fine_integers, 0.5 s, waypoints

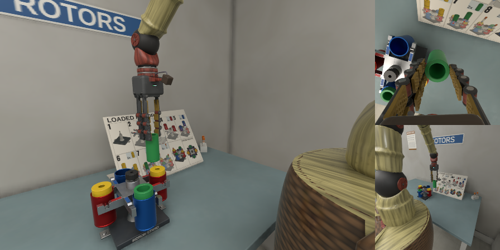R 509 295 227, 1 -1 -100, 58 -82 1, 43. Base. Camera -45 396 349, 91 -38 -18, -39 -92 -2
50901,29464,22673,29841,9452,119,4278,0,0,0

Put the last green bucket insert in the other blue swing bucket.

47717,39363,23182,29931,9492,100,3785,3,7,1
